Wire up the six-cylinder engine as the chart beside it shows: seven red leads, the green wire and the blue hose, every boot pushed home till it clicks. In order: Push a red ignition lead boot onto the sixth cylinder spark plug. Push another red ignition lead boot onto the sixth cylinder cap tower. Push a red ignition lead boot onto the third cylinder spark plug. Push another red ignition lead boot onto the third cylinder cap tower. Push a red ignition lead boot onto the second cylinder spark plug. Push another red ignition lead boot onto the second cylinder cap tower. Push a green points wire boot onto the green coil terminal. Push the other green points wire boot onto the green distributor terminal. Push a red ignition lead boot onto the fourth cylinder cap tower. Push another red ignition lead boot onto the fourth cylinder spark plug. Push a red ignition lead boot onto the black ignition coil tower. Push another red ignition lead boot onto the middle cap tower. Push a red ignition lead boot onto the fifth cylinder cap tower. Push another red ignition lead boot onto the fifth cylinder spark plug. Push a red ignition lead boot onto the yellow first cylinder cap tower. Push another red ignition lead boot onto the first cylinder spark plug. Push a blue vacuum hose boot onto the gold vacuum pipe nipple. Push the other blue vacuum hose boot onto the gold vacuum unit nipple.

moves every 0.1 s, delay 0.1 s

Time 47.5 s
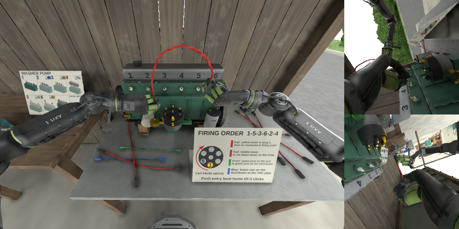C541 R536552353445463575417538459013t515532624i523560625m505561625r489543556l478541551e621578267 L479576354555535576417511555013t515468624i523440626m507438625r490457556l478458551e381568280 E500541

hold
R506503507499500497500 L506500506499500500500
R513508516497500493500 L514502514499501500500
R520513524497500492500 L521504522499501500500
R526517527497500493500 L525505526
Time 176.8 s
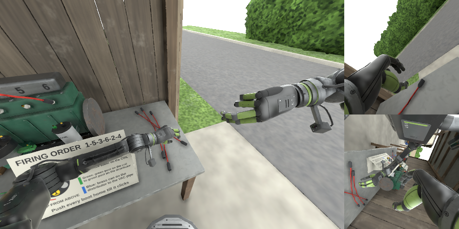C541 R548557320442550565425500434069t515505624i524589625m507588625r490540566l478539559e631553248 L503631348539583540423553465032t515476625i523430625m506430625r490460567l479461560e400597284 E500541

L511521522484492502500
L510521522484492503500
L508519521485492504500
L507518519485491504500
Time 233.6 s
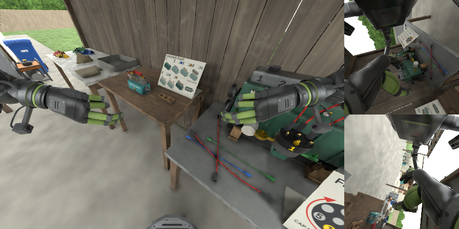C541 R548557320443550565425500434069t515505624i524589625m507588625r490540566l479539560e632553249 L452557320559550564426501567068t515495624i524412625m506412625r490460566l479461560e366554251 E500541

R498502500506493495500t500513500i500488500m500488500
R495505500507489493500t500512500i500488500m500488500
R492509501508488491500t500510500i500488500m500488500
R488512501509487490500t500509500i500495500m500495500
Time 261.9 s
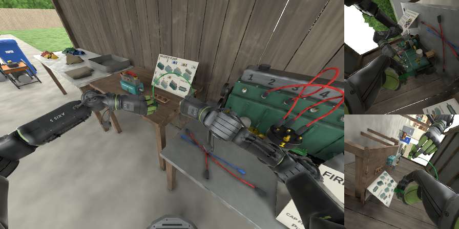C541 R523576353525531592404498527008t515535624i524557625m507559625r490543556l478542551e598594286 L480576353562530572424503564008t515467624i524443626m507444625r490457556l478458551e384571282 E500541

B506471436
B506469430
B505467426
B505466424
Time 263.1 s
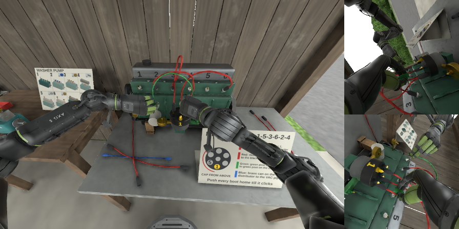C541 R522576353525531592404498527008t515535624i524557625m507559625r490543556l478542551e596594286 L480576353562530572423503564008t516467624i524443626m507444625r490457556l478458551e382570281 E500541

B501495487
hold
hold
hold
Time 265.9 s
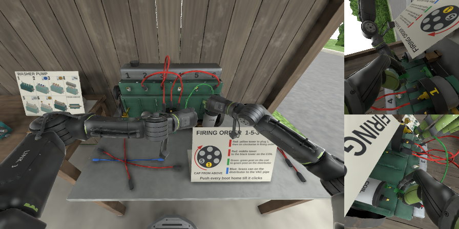C541 R553591374516542589403493521007t515535624i524557625m506558625r490543556l478542551e616584271 L515589347501549587400501500008t516467624i524443626m507444625r490457556l478458551e415564307 E500541

L499498499500500500500t504477492i498511496
hold
hold
hold
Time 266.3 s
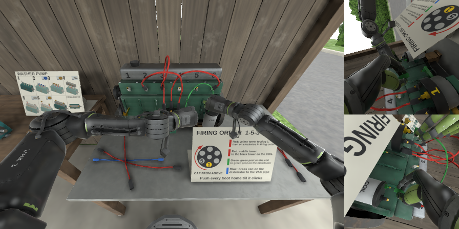C541 R553591374516542589403493521007t515535624i524557625m506558625r490543556l478542551e616584271 L515588348500550587400500500008t517467624i524443626m507444625r490457556l478458551e416563307 E500541

R498498499
R497498499 L498500499
hold
L498499499
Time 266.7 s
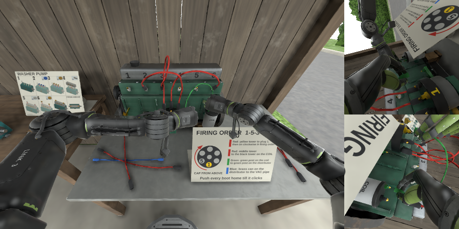C541 R553591374517542589403493521007t515535624i524557625m506558625r490543556l478542551e616584271 L515588348500550587400500500008t517467624i524443626m507444625r490457556l478458551e415563307 E500541

hold
hold
R499500499500500499500
R499502498499499497500
R498504498499498495500 Lt502477491i498512495
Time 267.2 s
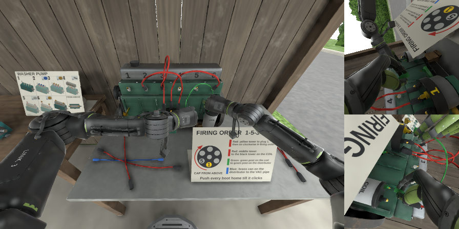C541 R552591374517542589403493521007t515535624i524557625m506558625r490543556l478542551e616584271 L515588348500550587400500500008t517467624i524443626m507444625r490457556l478458551e415563307 E500541

R498504499499498495500
R498504499499498495500
R499503499
R499503499
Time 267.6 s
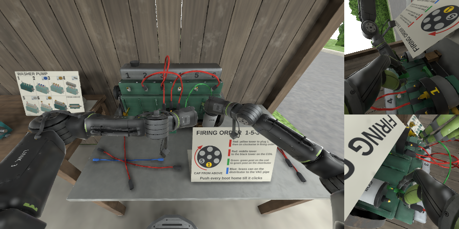C541 R552593374517542589402501519007t515535624i524557625m506558625r490543556l478542551e616583272 L515588348500550587400500500008t516467624i525443625m507444625r490457556l478458551e415563307 E500541

R499503498
R499503498
R499503499t500520493m500489494
R499503499
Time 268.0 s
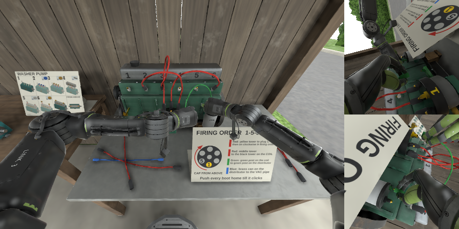C541 R552595374517542589402501518007t515535624i524557625m506558625r490543556l478542551e616583272 L515588348500550587400500500008t516467624i525443625m507444625r490457556l478458551e415563307 E500541

R499503499
R499498499
hold
hold
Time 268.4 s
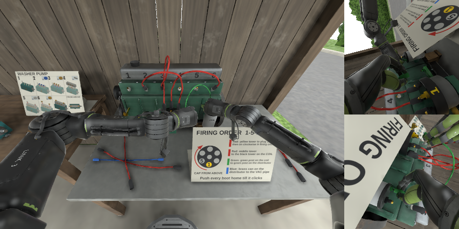C541 R552596374517542589402501518007t514535624i523555625m507559625r490543556l478542551e616584272 L515588348500550587400501500008t516467624i525443625m507444625r490457556l478458551e415563308 E500541

R500499499
hold
hold
hold
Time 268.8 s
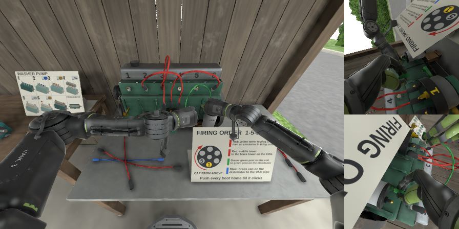C541 R552595374517543589402501518007t514535624i523555625m507559625r490543556l478542551e616583272 L515588348500550587400501500008t516467624i525443625m507444625r490457556l478458551e415563307 E500541

R500501499t503521492m498487494
R501503499
R501505499
R501506500
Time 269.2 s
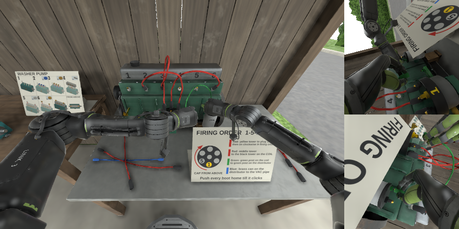C541 R552596374517542589402501518006t514536624i523556625m505558624r490543556l478542551e616584272 L515588348500550587400501500008t516467624i525443625m507444625r490457556l478458551e415563308 E500541

R501507500
R501508500
R502510500
R502511500
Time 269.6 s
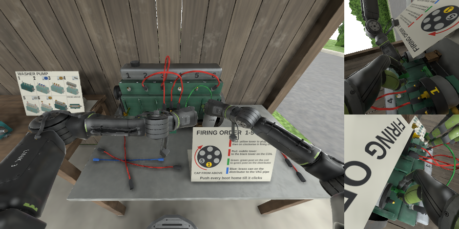C541 R552597374517541589402501518006t514536624i523556625m504558624r490543556l478542551e616584272 L515588348500550587400501500008t516467624i525443625m507444625r490457556l478458551e416563308 E500541

R503512500
R503513500
R503513500
R503509500
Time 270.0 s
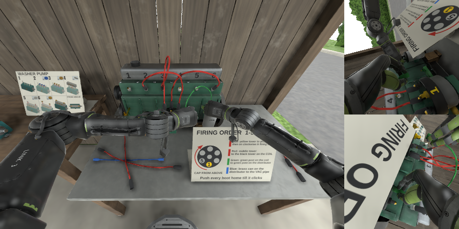C541 R553598374516541590402500518006t513536624i523555625m504559625r490543556l478542551e617585271 L515588348500550587400501500008t516467624i525443625m507444625r490457556l478458551e416563308 E500541

R502506500
R502502500
R501500500
R500498500
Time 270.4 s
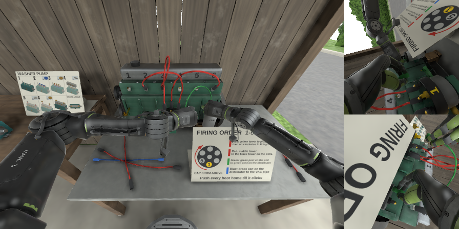C541 R553598374517542589402501518006t513536624i523555625m504559625r490543556l478542551e616585271 L515588348500550587400501500008t516467624i525443625m507444625r490457556l478458551e416563308 E500541

R500498500
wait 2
Rt502511496i499496498m501494497
R500499499t499500500i500499500m500499500
R500499498t500498500i500502500m500502500
R499498496t500496500i500504500m499504500
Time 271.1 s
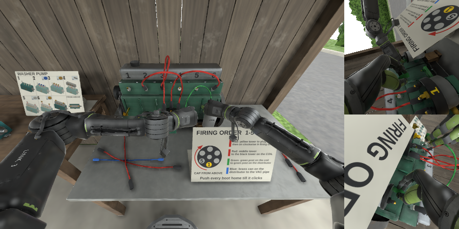C541 R552598373517543589402501518008t514535624i524556625m505560625r490543556l478542551e616584271 L515588348500550587400501500008t516467624i525443625m507444625r490457556l478458551e415563307 E500541

R498494487t500489500i501512500m500510500r500499502l500499501
R496488477t501478500i500524500m500523500r500498506l501498505
R493482467t501475500i500527500m501525500r500498506l500499504
R491480460m501517500r500498504l501498504
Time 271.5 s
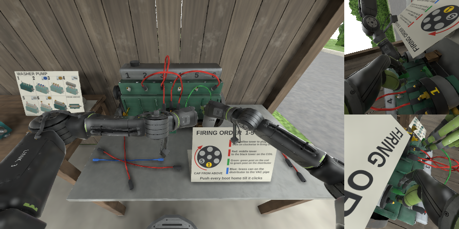C541 R552596368517543589402501518032t514523624i524570625m505572625r490541558l478540552e618584268 L515588347500550587400500500008t516467624i525443625m507444625r490457556l478458551e415563307 E500541

R492480458499500500500i500508500m501506500r500500504l500499504 L500499500
R497481462499500499500m501501500l501499504 L502499504500499499500
R514489474497501498500r500500502l500501503 L511500517498495495500
R532497487496502497500r500500502l500500501 L520501529496492491500
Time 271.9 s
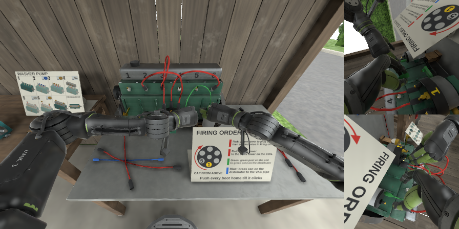C541 R549587352517543589402502518067t515506624i524588625m506588625r490540564l478539558e623580262 L515588349500550587400501500008t516467624i525443625m507444625r490457556l478458551e416563308 E500541

R543500494l500500501 L523504530495490491500
R545499494499501499500 L519507525495489494500
R543497491501500501500 L511512518495489497500
R536494490502499502500 L502518513494489500500
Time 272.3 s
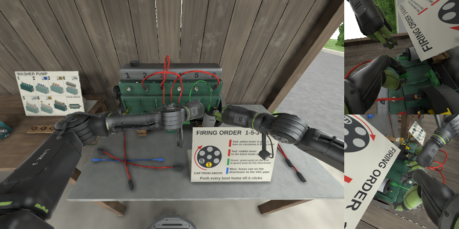C541 R566587347520546586402505520068t515505624i524588625m506588625r490540566l478539560e630566247 L524591360494556582402511485008t516467624i525443625m507444625r490457556l478458551e428568310 E500541

R524495493503499502500 L495521511495491501500
R513496496503499502500 L493522512496493502500
R505498498 L494518511498496502500e506503500
R502498499 L496511508499498501500
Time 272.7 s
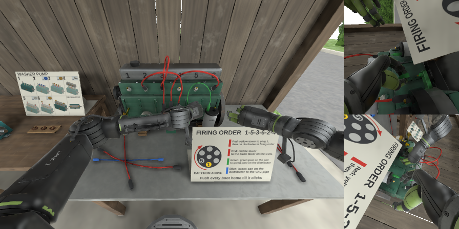C541 R577586344517543588402502518068t515505624i524588625m506588625r490540566l478539560e633554236 L523600366482562576405508471008t516467624i525443625m507444625r490457556l478458551e434572311 E500541

L498504504
hold
hold
hold
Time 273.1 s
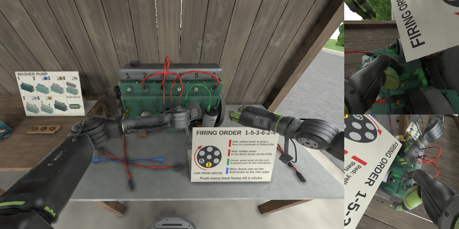C541 R578586344517543589402501518068t515505624i524588625m506588625r490540566l478539560e633553235 L522604369480563575405507469008t516467624i525443625m507444625r490457556l478458551e434573311 E500541

Lt503477491i497510496m498510495
L498500499
L498502499501500501500
L499503498
